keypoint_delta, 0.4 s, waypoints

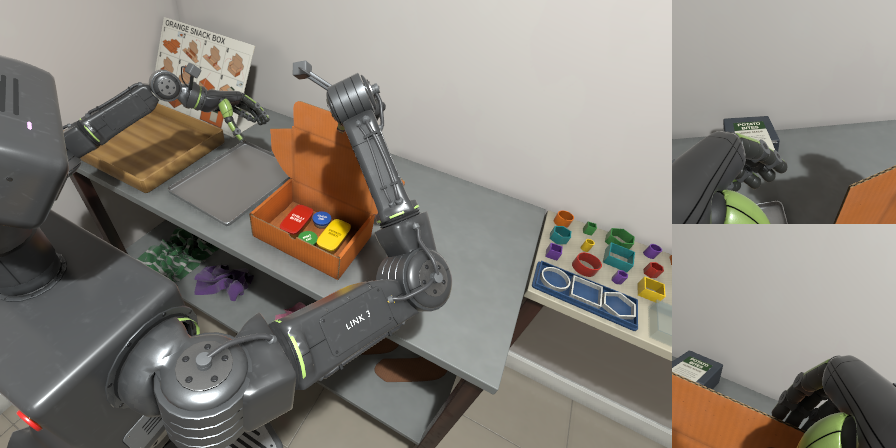R 47 413 725, -16 89 42, 49 -30 82, 22, tips 15 29 124, 21 67 125, 4 67 125, -13 66 121, -27 68 110. L -188 528 876, 65 70 -29, -50 11 -86, 82, tips 16 2 125, 21 -95 126, 4 -95 125, -13 -95 122, -27 -96 107. Base. Camera 1564, 4 70 71, 100 -6 0

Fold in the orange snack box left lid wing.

R499508504506497510494504490t501511498i500493499m500494499r500498500l500497500 L537514535511499517491502485t499490500i500509500m500510500r500510500l500509503 B500500500
